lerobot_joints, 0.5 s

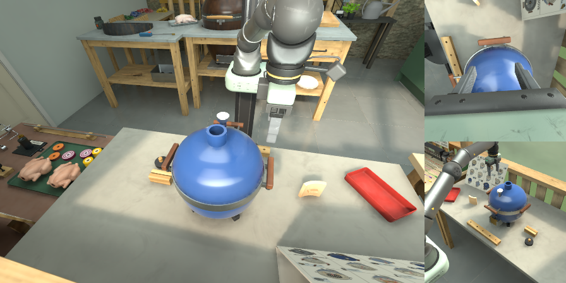R joints -18 59 -28 31 23 93 95, 726 133 350, 0 0 -100, 100 -1 0, 72. Torso joints 582. Base. Camera 1110 95 644, -70 -21 -68, -24 97 -4
{"j1.pos": -18.2, "j2.pos": 58.9, "j3.pos": -27.7, "j4.pos": 31.0, "j5.pos": 23.4, "j6.pos": 93.1, "j7.pos": 94.8, "grip.pos": 65, "t1.pos": 582.3, "forward.pos": 0.0, "left.pos": 0.0, "turn_left.pos": 0.0}

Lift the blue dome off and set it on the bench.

{"j1.pos": -18.2, "j2.pos": 59.2, "j3.pos": -27.6, "j4.pos": 30.5, "j5.pos": 23.4, "j6.pos": 93.3, "j7.pos": 95.0, "grip.pos": 65, "t1.pos": 582.3, "forward.pos": 1.1, "left.pos": -118.4, "turn_left.pos": 0.0}
